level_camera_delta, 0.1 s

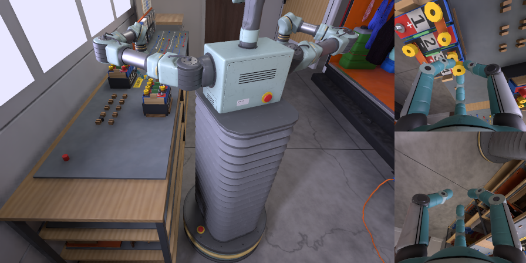R 472 497 1206, 0 100 0, -100 0 -2, 34, tips 0 -25 146, 22 12 147, -22 12 147. L -295 532 1138, -1 100 0, -97 -1 -22, 20, tips 0 15 146, 16 -9 146, -18 -10 146. Base. Camera 729, 1 64 77, 100 -1 0

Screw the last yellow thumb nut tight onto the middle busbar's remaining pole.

R500500500500500500501t500500500i500501500m499500500 L568502492500447499485t500494497i489505495m512505495 B500500500
